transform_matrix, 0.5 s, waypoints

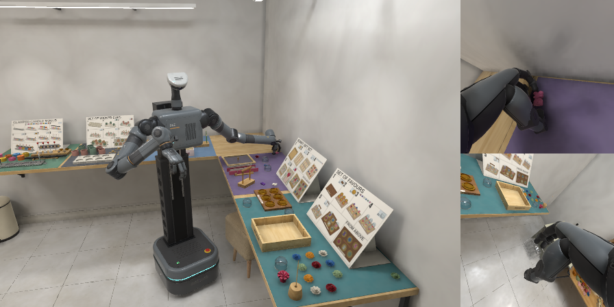R 469 -190 262, -1 -1 -100, 98 21 -1, 63, tips 17 7 124, 27 86 125, 6 86 125, -13 40 66. L -5 884 -1, 0 0 -100, 45 -89 0, 25, tips 17 -18 107, 27 -75 109, 6 -44 75, -13 -40 67. Base. Camera 1742 -675 871, -79 50 -35, 54 84 -1
right matrix: -0.205 0.979 -0.007 0.469 0.979 0.205 -0.014 -0.190 -0.012 -0.009 -1.000 0.262; gripper: 0.063; thumb: 0.017 0.007 0.124; index: 0.027 0.086 0.125; middle: 0.006 0.086 0.125; ring: -0.013 0.040 0.066
left matrix: 0.892 0.452 -0.002 -0.005 0.452 -0.892 -0.003 0.884 -0.003 0.002 -1.000 -0.001; gripper: 0.025; thumb: 0.017 -0.018 0.107; index: 0.027 -0.075 0.109; middle: 0.006 -0.044 0.075; ring: -0.013 -0.040 0.067
base: 0.000 0.000 0.000

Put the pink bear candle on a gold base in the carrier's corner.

right index: 0.027 0.087 0.125
left matrix: 0.892 0.452 -0.002 -0.005 0.452 -0.892 -0.004 0.884 -0.004 0.003 -1.000 -0.001; gripper: 0.010; thumb: 0.017 -0.030 0.108; index: 0.026 -0.063 0.109
